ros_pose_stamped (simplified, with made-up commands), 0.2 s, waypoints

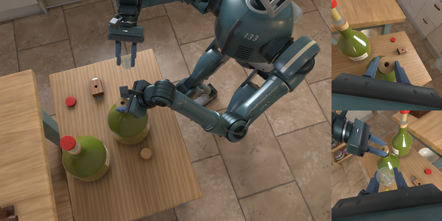R 497 -152 324, 52 48 -71, 68 -73 0, 37. L 589 -64 272, 40 -56 -72, -81 -59 0, 42. Base. Camera 722 306 1144, -24 -27 -93, -76 65 1
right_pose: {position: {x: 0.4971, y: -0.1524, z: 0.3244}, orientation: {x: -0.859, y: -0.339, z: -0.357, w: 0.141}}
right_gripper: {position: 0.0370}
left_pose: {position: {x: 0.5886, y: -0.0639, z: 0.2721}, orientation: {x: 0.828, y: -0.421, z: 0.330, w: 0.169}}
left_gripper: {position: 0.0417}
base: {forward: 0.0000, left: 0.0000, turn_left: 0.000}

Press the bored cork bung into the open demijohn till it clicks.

right_gripper: {position: 0.0280}
left_pose: {position: {x: 0.5886, y: -0.0639, z: 0.2601}, orientation: {x: 0.828, y: -0.421, z: 0.330, w: 0.169}}
left_gripper: {position: 0.0320}
base: {forward: -0.0003, left: -0.0001, turn_left: 0.000}
